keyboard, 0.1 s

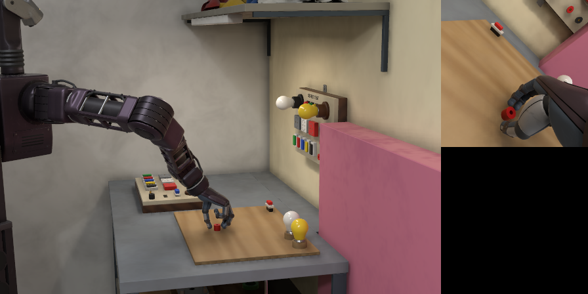R -18 537 1698, 0 100 0, 98 0 19, 26, tips 13 19 104, 19 57 106, 5 58 105, -8 34 55, -18 33 50. Base. Camera 564, 0 18 98, 100 2 0

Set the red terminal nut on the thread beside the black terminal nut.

> x8 thumb 0 2 0 index 0 -2 0 middle 0 -2 0
